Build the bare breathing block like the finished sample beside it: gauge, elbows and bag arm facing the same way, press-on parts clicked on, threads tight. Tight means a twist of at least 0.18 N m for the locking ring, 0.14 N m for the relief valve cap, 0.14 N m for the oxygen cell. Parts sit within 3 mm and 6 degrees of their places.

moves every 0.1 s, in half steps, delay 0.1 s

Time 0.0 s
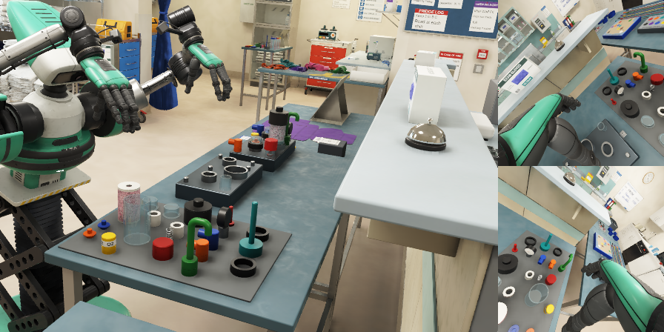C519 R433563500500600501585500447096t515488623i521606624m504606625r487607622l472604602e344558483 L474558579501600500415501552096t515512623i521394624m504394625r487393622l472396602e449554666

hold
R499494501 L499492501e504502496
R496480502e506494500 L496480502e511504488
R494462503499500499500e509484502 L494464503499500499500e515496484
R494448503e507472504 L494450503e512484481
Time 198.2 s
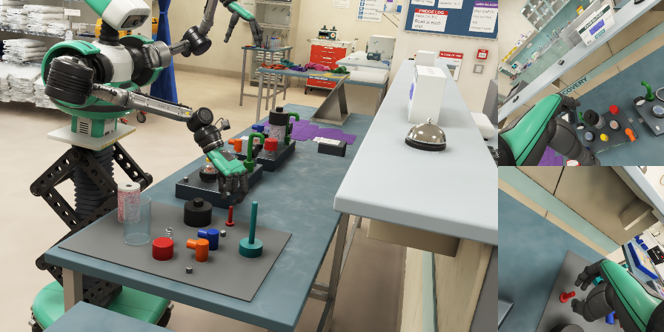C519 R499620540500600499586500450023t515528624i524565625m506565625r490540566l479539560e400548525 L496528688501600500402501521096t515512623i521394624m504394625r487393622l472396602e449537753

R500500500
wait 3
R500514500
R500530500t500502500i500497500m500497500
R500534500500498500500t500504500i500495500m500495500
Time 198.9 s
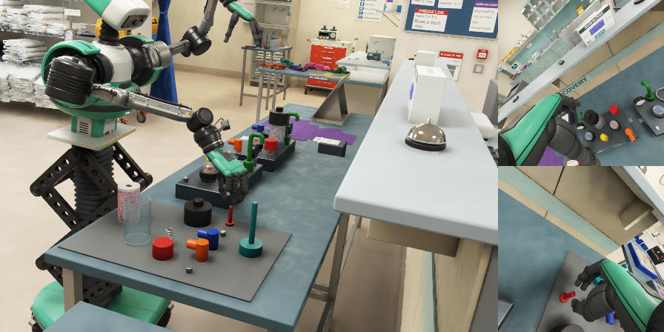C519 R499623540499600499586500450023t515528624i524565625m506565625r490540566l479539560e400549525 L496528688501600500402501521096t515512623i521394624m504394625r487393622l472396602e449537753

R500524500t500504500i500495500
R500512500t500504500i500494500m500495500
Rt500503500i500494500m500495500
Rt500503500m500495500
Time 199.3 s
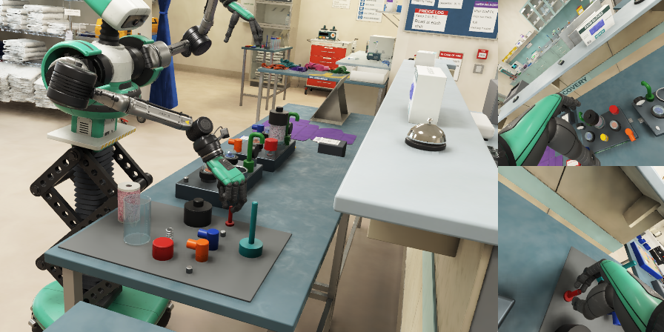C519 R499627540500600499587500450012t515532624i524559626m506560625r490540566l479539560e401550525 L497528688501600500402501521096t515512623i521394624m504394625r487393622l472396602e449537753

Rt500504500
hold
Rt500504500
Rt500502499i500497499m500498499l500500499
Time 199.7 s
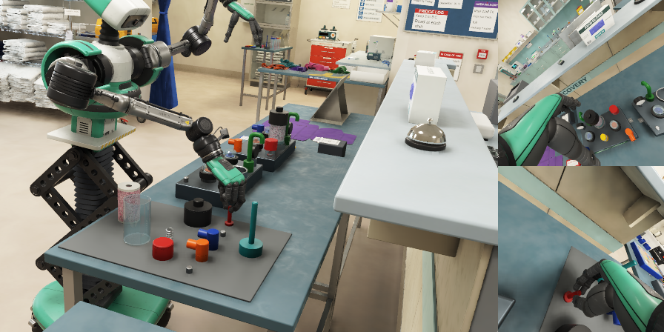C519 R499627540500600499587500450006t515535624i524556626m506556625r490540566l479539560e401550525 L497528688501600500402501521096t515512623i521394624m504394625r487393622l472396602e449537753

Rt501504499i499496499m500497499r500500497l500500497
R500496500t501505498i499495498m500495498
R500482500i499496499m500496499r500500497
R499462501r500500497l501501498
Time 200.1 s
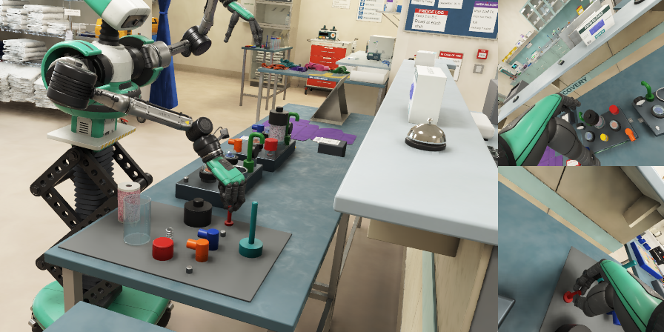C519 R499626539500600499587500450003t515536624i523554625m506554625r490540563l478539557e401550525 L497528688501600500402501521096t515512623i521394624m504394625r487393622l472396602e449537753

R499436507m500498499l501501498e489478498
R496416516t500505499r500501497l501501498e489474498
R494408533e494474503
R491414554e499472504
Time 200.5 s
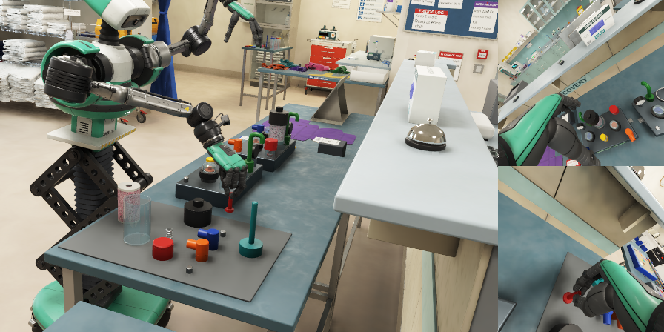C519 R498612542500600499587500450003t515536624i524554625m506554625r490541560l479541555e398546525 L497528688501600500402501521096t515512623i521394624m504394625r487393622l472396602e449537753

R489436577e513472509
R485458593
R483482601
R484496600
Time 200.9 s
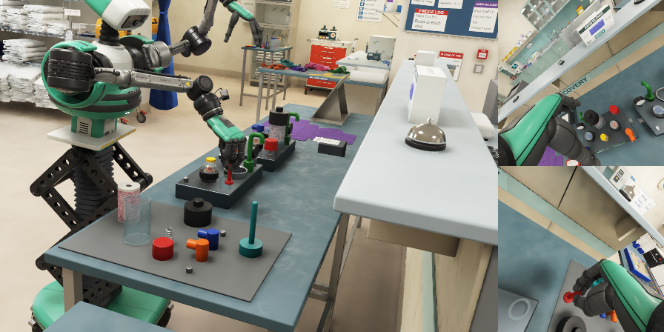C519 R496600558500600499587500450003t515536624i524554625m506554625r490541560l479541554e402541527 L497528688501600500402501521096t515512623i521394624m504394625r487393622l472396602e449537753

R486506585e542486522
R488510568e536482523
R492512544e525494515
R494514524e514500508
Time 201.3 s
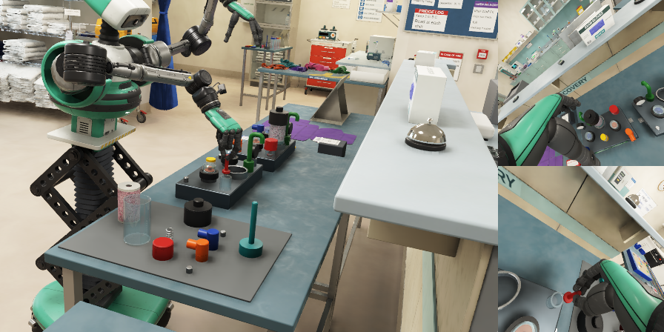C519 R494602575500600499587500450003t515536624i524554625m506554625r490541560l479541554e410538531 L497528688501600500402501521096t515512623i521394624m504394625r487393622l472396602e449537753

R498510509e506502503
hold
R500500500
hold
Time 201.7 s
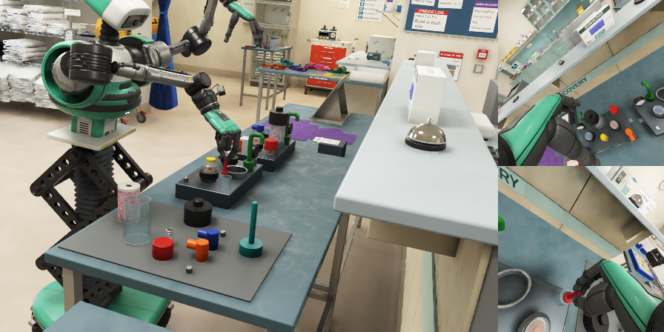C519 R493603577500600500587500450003t515536624i524554625m506554625r490541560l479541554e410538531 L496528688501600500402501521096t515512623i521394624m504394625r487393622l472396602e449537753

hold
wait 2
R501502499501500499500
R504504498
R504510498501500499500
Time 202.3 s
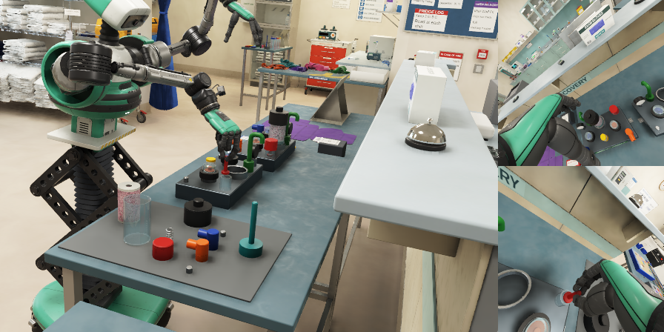C519 R494604577500600500587500450003t515536624i524554625m506554625r490541560l479541554e410539531 L496528688501600500402501521096t515512623i521394624m504394625r487393622l472396602e449537753

R501516499
R500522500
R500526500
R500534500
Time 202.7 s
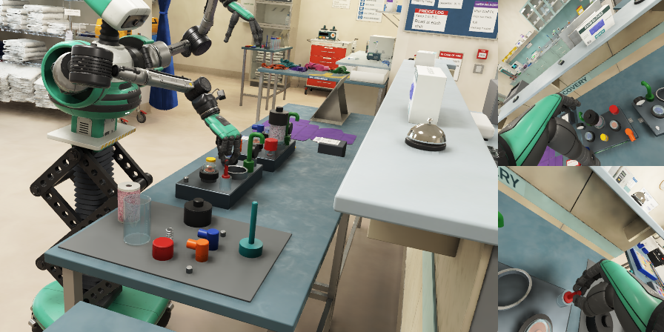C519 R494608577501600500587500450003t515536624i524554625m506554625r490541560l479541554e411540531 L497528688501600500402501521096t515512623i521394624m504394625r487393622l472396602e449537753

R499538499
R499534499
R500524500
R500512500
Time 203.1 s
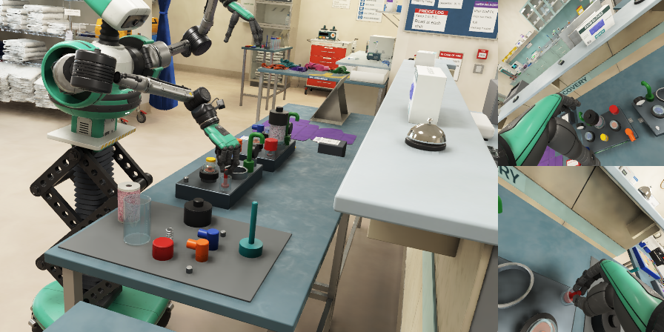C519 R494615577501600500587500450003t515536624i524554625m506554625r490541560l479541554e412543531 L497528688501600500402501521096t515512623i521394624m504394625r487393622l472396602e449537753

R499504501
hold
hold
hold
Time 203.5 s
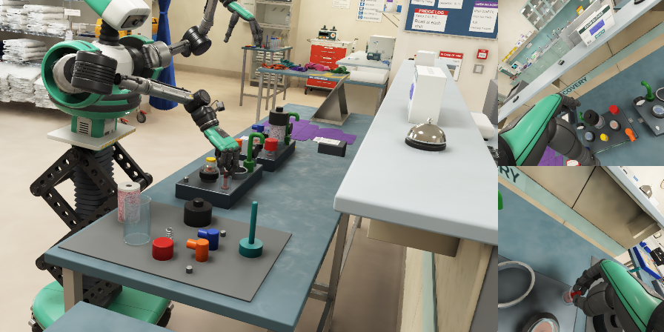C519 R494616577501600500587499450003t515536624i524554625m506554625r490541560l479541554e412544531 L496528688501600500402501521096t515512623i521394624m504394625r487393622l472396602e449537753

Rt500503499i500499500m500499500
Rt500501500i500499500m500499500
R500500500500498500500t500499500i500501500m500501500
Rt500498500i500502500m500502500
R500500500500498500500t500497500i500503500m500503500
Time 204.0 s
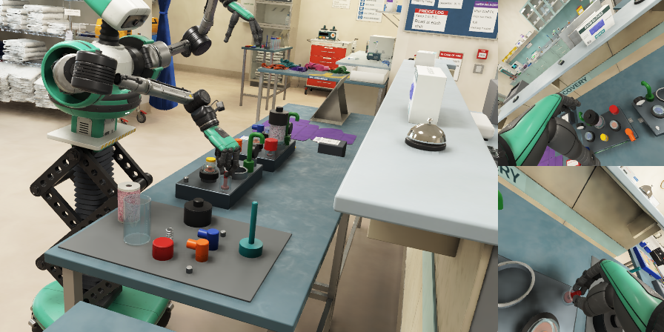C519 R494616577501600500587499451005t515535624i524555626m506555625r490541560l479541554e412544531 L496528688501600500402501521096t515512623i521394624m504394625r487393622l472396602e449537753

R500498500500498500500t500497500i500503500m500503500
Rt500494500i500509500m500508500r500500502l500500502
R500494500500498500500t500496500r500499504l500498503
R498482496m500506500r500499505
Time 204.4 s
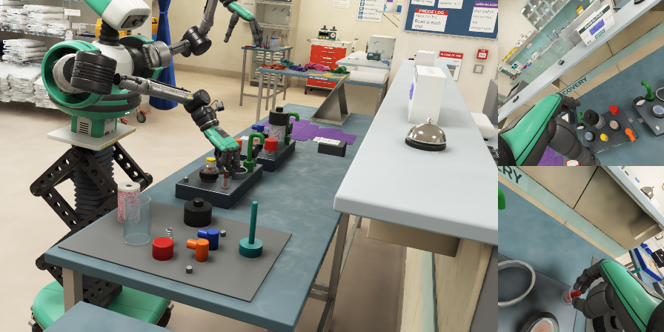C519 R494616577501600500588500452016t515530624i524561626m506561625r490541561l479541555e412543531 L497528688501600500402501521096t515512623i521394624m504394625r487393622l472396602e449537753

R495470490500496500500i500502500m500502500r500499503l500499503
R486476471500486500500t500495500i500505500m500505500r500500502e458496480
R477488446500474500500e429508467
R467496426500468500500r500500501l500500501e404520460
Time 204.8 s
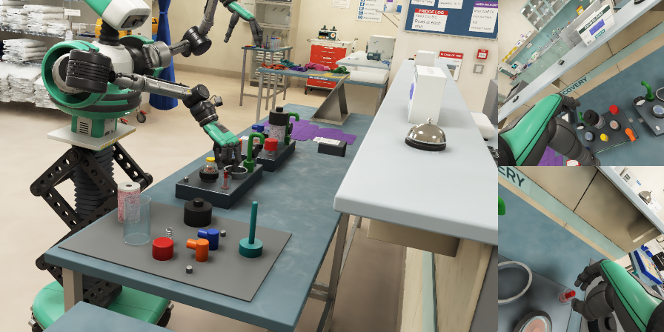C519 R492611573501600500591500458025t515527624i524567626m506567625r490540565l479539559e403543527 L497528688501600500402501521096t515512623i521394624m504394625r487393622l472396602e449537753

R463500417500464500500e392530463
R461500415500462500500
R463498414500460500500
R463500414500460500500
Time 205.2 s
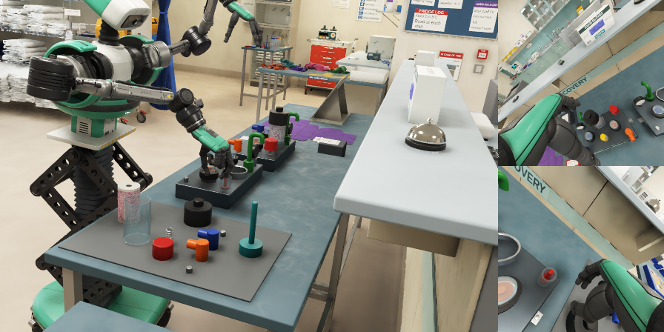C519 R484611555500600500599500483030t515524624i524569626m506569625r490540566l478539559e382550521 L496528688501600500402501521096t515512623i521394624m504394625r487393622l472396602e449537753

R464498415500462500500
R464498415499462499500
R463500414497460500500
R463502414499460501500
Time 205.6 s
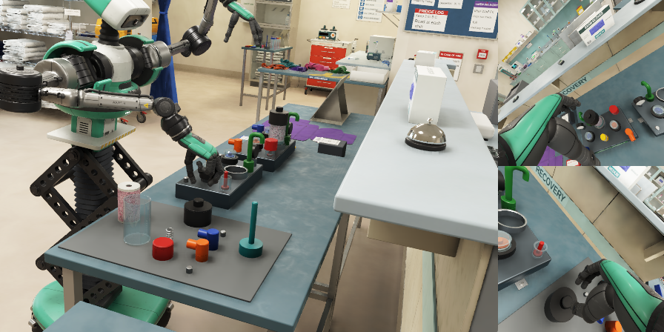C519 R477611538501600501599499510030t515524624i524569626m506569625r490540566l478539559e368557521 L496528688501600500402501521096t515512623i521394624m504394625r487393622l472396602e449537753

R463502414499460501500
R463504417500460500500
R464510418500460500500
R466522422499462499500
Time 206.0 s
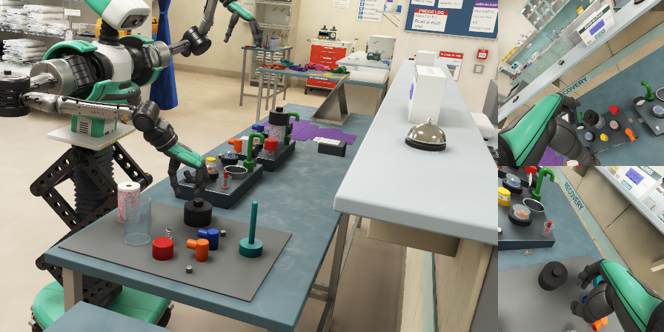C519 R469612520500600501593500538030t515524624i524569626m506569625r490540566l478539559e365558521 L496528688501600500402501521096t515512623i521394624m504394625r487393622l472396602e449537753

R469534430497464500500
R478544450499468501500
R487546469499474501500
R497540486499482501500
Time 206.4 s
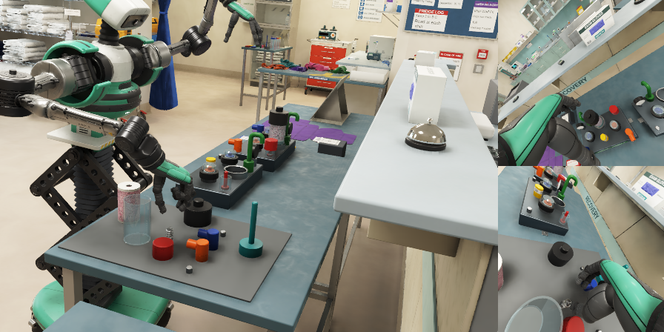C519 R463619507500600500581500559030t515524624i524569626m506569625r490540566l478539559e370557521 L496528688501600500402501521096t515512623i521394624m504394625r487393622l472396602e449537753

R498528496499490499500
R500514500499494499500
hold
hold
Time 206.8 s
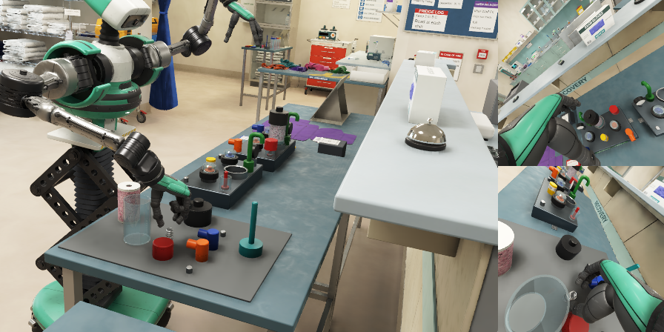C519 R462624506500600500576500565030t515524624i524569626m506569625r490540566l478539559e373557521 L497528688501600500402501521096t515512623i521394624m504394625r487393622l472396602e449537753

hold
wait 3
R499514501
R499526499t500503500i500496500m500497500
R499528499t500505500i500494500m500495500
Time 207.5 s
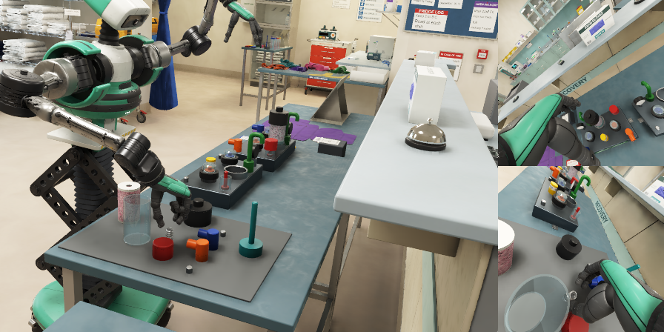C519 R462626506500600499576500565030t515524624i524569626m506569625r490540566l478539559e373557521 L496528688501600500402501521096t515512623i521394624m504394625r487393622l472396602e449537753

R500520500t500505500i500494500m500495500
R499512501t500505500i500493500m500495500
Rt500504500m500495500
R500500500t500504500
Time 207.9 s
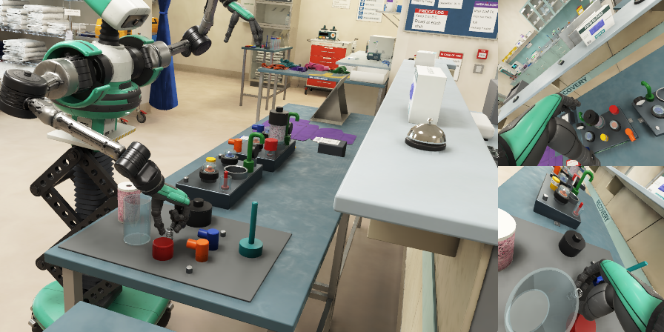C519 R462630506500600499576501565017t515530624i524562626m506563625r490540566l478539559e374557521 L497528688501600500402501521096t515512623i521394624m504394625r487393622l472396602e449537753

Rt500501499i500498499m500499499
Rt501505499i499496499m500497499r500501499l501500499
Rr500500497l501500497
hold
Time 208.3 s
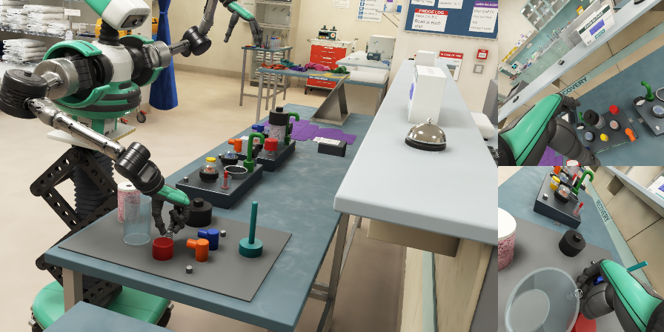C519 R462630506500600499576501565013t515532624i524559625m506561625r490540565l479539559e374557521 L497528688501600500402501521096t515512623i521394624m504394625r487393622l472396602e449537753

Rt500505499i500497499r500500497
R500496500r500500497l500500498
R500484500
R500468500
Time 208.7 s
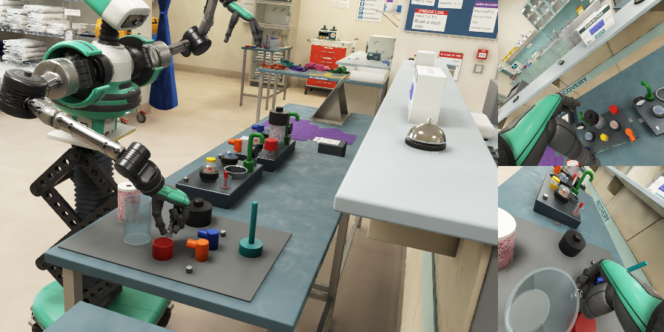C519 R462629506500600499576500565012t515532624i524558625m507560625r490540561l479539555e374557521 L497528688501600500402501521096t515512623i521394624m504394625r487393622l472396602e449537753

R500454503m500497499r500501498l500501499
R502444507
R508432521
R516422536
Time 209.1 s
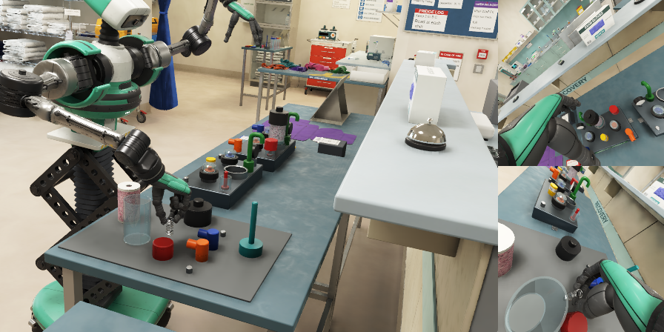C519 R463620507500600499576500565012t515532624i524557625m507560625r491541559l479540554e371556521 L496528688501600500402501521096t515512623i521394624m504394625r487393622l472396602e449537753

R525426558
R531438575
R537454586
R540468592
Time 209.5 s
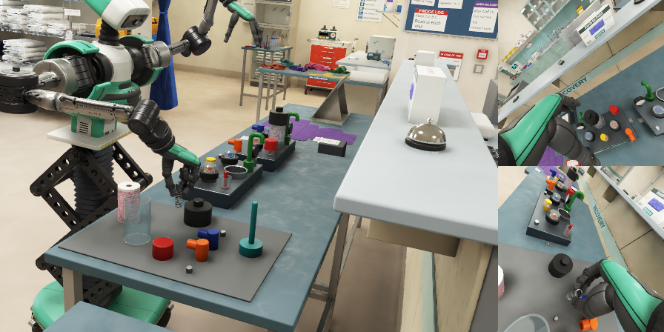C519 R468605520500600499576500564012t515532624i524557625m507560625r491541559l479540554e372555521 L496528688501600500402501521096t515512623i521394624m504394625r487393622l472396602e449537753

R539482596
R541490597
R541494597e538482500
R541498597e545478501
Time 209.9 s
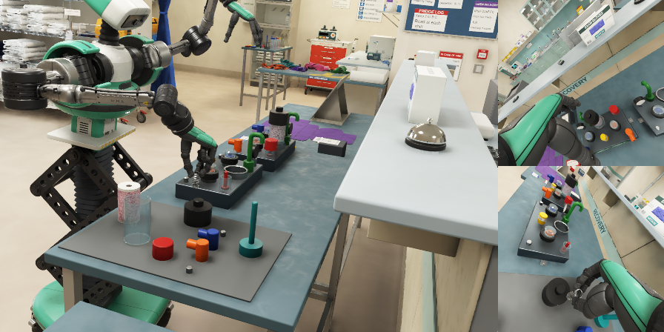C519 R477602540500600499576501565012t515532624i524557625m507560625r491541559l479540554e379552521 L496528688501600500402501521096t515512623i521394624m504394625r487393622l472396602e449537753

R541498597e550476505
R540500595e555478508 Le499502501
R539500593e557478512
R536500588
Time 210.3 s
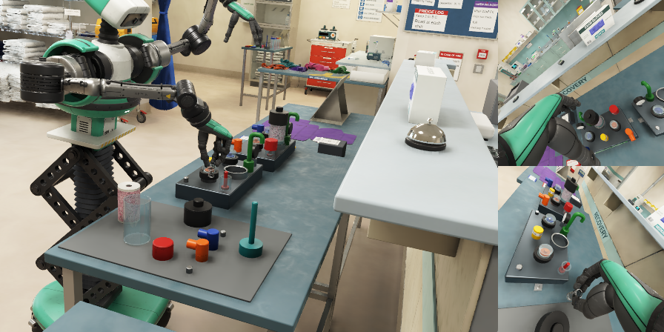C519 R486602560500600499576501565012t515532624i524557625m507560625r491541559l479540554e390547522 L496528688501600500402501521096t515512623i521394624m504394625r487393622l472396602e449537753

R533498577
R526498560
R516502539
R508504524
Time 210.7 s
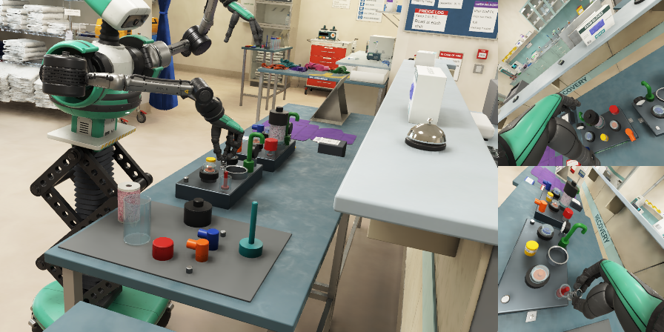C519 R493602574500600499576500565012t515532624i524557625m507560625r491541559l479540554e399545525 L497528688501600500402501521096t515512623i521394624m504394625r487393622l472396602e449537753

hold
R500502503
hold
hold
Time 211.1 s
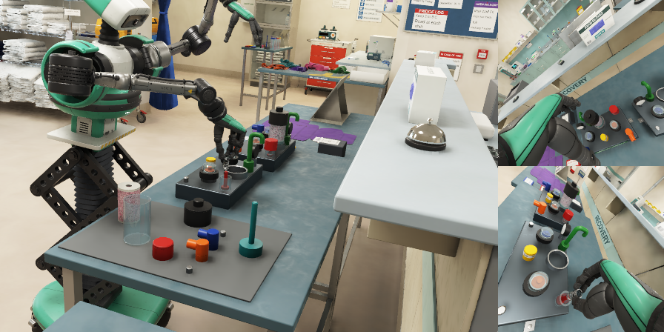C519 R493603576500600500576500565012t515532624i524557625m507560625r491541559l479540554e400545525 L497528688501600500402501521096t515512623i521394624m504394625r487393622l472396602e449537753

hold
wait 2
R501500501499500501500
R503502503496500502500
R503502503494500503500
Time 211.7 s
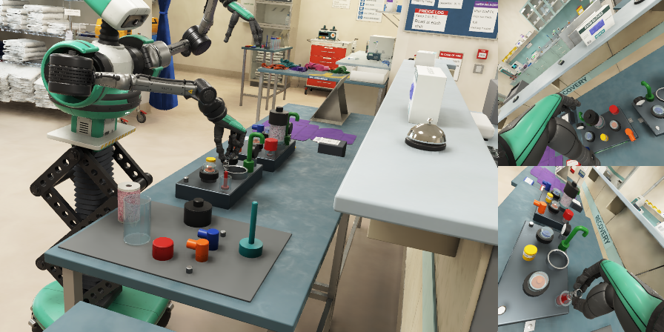C519 R493603577500600498576501565012t515532624i524557625m507560625r491541559l479540554e401544526 L496528688501600500402501521096t515512623i521394624m504394625r487393622l472396602e449537753

R503504503t501506499r499501499l500501499
R501508501497500500500
R499518501
R499526501e506502503
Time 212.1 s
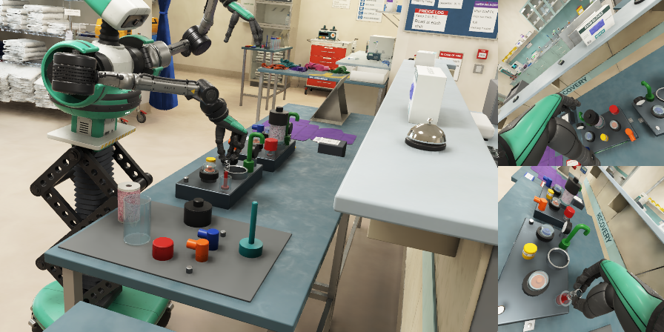C519 R494605577499600496576503565012t515532625i524558625m507560625r490542559l478541553e402544526 L497528688501600500402501521096t515512623i521394624m504394625r487393622l472396602e449537753

R500532500t501504499i500499500m499498499r500500501e506500503
R500536500500500500500t501503499l501499501
R500540500t500502499r500500502l501499502
R499538499m500499499r500500503
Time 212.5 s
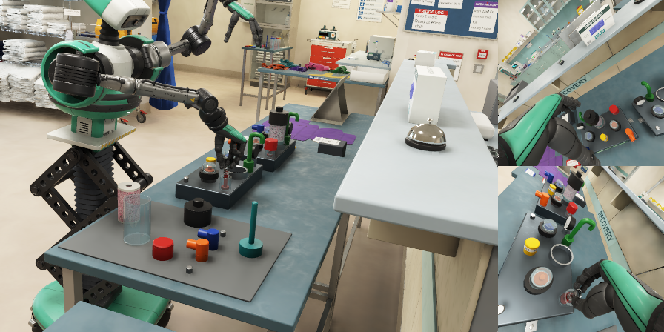C519 R494612577499600496576504565012t516532624i524558626m506560625r490541560l479540554e403545527 L497528688501600500402501521096t515512623i521394624m504394625r487393622l472396602e449537753

R499528499l500499502
R500514500t500505498i499498499m500498499r500500501l500500501
Rt500506498m500497499r500500499l500500499
Ri499498499r500500498
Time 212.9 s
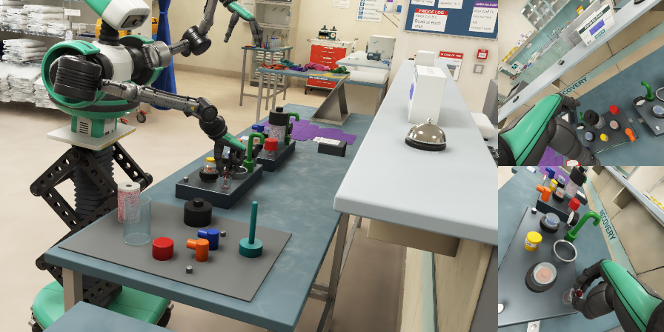C519 R494616577499600496576503565012t515532624i524558625m506560625r490541562l478540556e404547527 L496528688501600500402501521096t515512623i521394624m504394625r487393622l472396602e449537753

hold
Rr500501498l501500499
hold
Rt500504499i500498500r500500499l500500499
Rt500501500i500499500m500499500r500499500l499500500
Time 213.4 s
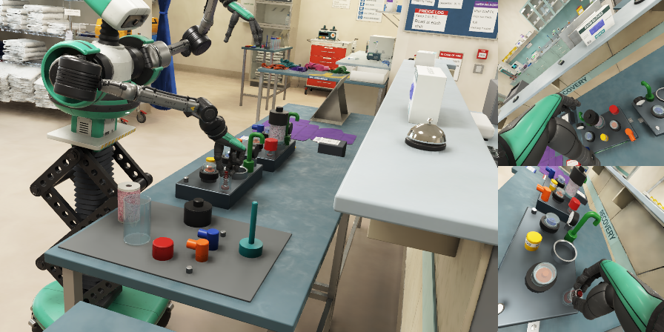C519 R494616577499600496576503565011t515532624i524558625m506560625r490542559l479540554e404547527 L496528688501600500402501521096t515512623i521394624m504394625r487393622l472396602e449537753

R500500500500498500500t500499500i500501500m500501500r500499501l500500501
Rt500499500i500502500m500502500l500500501
Rt500498500i500503500m500502500
R500500500500498500500t500498500i500504500m500503500
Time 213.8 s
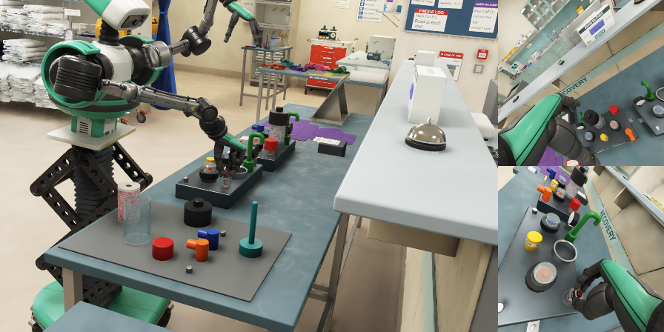C519 R494616577499600496576503565014t515531624i524558625m506562625r490541560l478540555e404547527 L496528688501600500402501521096t515512623i521394624m504394625r487393622l472396602e449537753

Rt500494500i500509500m500506500r500500501l500500501
R500498500t500496500i500511500r500500502l501499502
R500494500500498500500i500509500r500501503l501499503
R499478499t500499500i500503500r500501503
